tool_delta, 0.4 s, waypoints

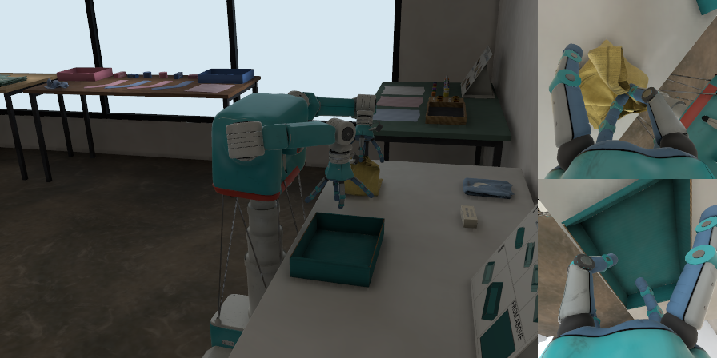R 180 636 1470, -1 100 0, 7 0 -100, 40, tips 0 -27 123, 96 0 108, 0 26 123, -93 0 111. L 315 655 1900, -14 87 -47, -23 -49 -84, 0, tips 0 6 125, 75 0 122, 0 -6 123, -75 0 122. Base. Camera 781, -1 35 94, 100 4 0

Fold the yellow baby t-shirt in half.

R500500500500500500501t500500500i500500500m500501500r497500497 L500460501483500500500t500474481i501500500m500530476r499500500 B500500500
